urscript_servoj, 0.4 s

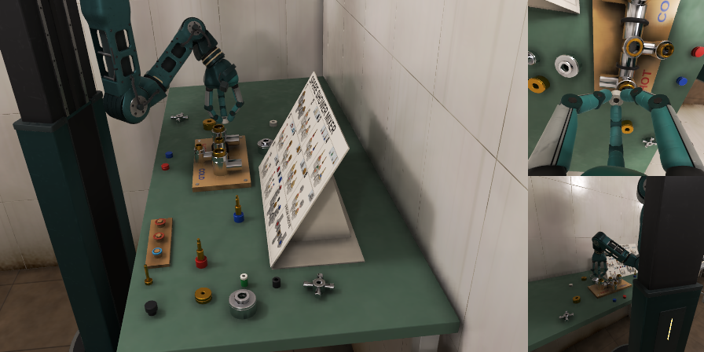R joints -66 -7 130 -39 -104 -125, 245 209 961, 1 0 -100, -100 8 -1, 17, tips 0 -16 152, 14 8 152, -16 9 152. Torso joints 786. Base. Camera 727 -1060 1544, -25 83 -50, 97 26 -5
servoj([-1.1580, -0.1167, 2.2663, -0.6815, -1.8104, -2.1835])
rq_move(225)
set_thumb([0.000, -0.016, 0.152])
set_index([0.014, 0.008, 0.152])
set_middle([-0.016, 0.009, 0.152])
set_torso([0.786])
set_base([0.000, 0.000, 0.0000])

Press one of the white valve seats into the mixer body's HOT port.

servoj([-1.2156, -0.1532, 2.2993, -0.6893, -1.8369, -2.1569])
rq_move(250)
set_thumb([0.000, -0.009, 0.149])
set_index([0.005, 0.003, 0.147])
set_middle([-0.006, 0.004, 0.147])
set_base([0.000, 0.000, 0.0001])
